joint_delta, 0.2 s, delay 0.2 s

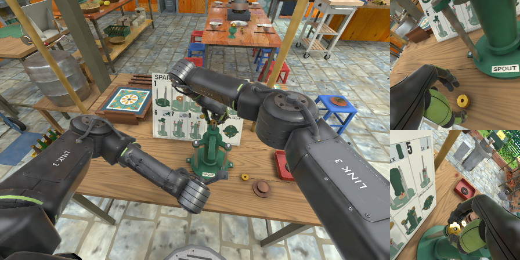R joints 89 -14 -97 42 -111 112 -45, 558 4 194, 0 0 -100, 11 -99 -1, 17, tips 10 31 123, 24 59 124, 8 67 126, -10 42 57, -22 41 51. L joints 72 19 -113 122 38 -107 146, 348 84 43, 2 -1 -100, -81 -59 -1, 46, tips 15 -16 125, 24 -77 126, 6 -77 126, -10 -40 66, -22 -39 59. Torso joints 445. Base. Camera 105 12 632, 67 9 -74, 14 -99 0

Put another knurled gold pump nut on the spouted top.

R512547488612488470459484t512533486i497488495m497476489r499501500l500500500 L500500500500500501500499t500500500i500500500r500500500l500500500 B500500500
